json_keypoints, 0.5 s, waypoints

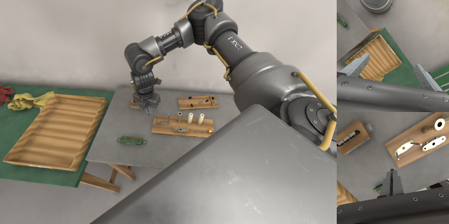R 483 -187 151, 0 0 -100, -83 -55 0, 3. L 506 382 444, 0 0 -100, 0 100 0, 110. Head -35 55. Camera 109 -41 699, 47 -33 -82, -57 -82 0
{"right": {"points": [482.7, -186.7, 271.1, 492.4, -180.8, 151.1, 473.2, -193.6, 151.2]}, "left": {"points": [505.6, 381.7, 563.6, 505.7, 446.6, 443.6, 505.7, 316.6, 443.6]}, "head": [-0.609, 0.960]}

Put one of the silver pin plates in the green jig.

{"right": {"points": [480.6, -98.4, 242.0, 490.8, -98.9, 122.0, 470.6, -98.5, 122.0]}, "left": {"points": [505.8, 381.1, 563.7, 505.7, 446.1, 443.7, 506.0, 316.1, 443.7]}}
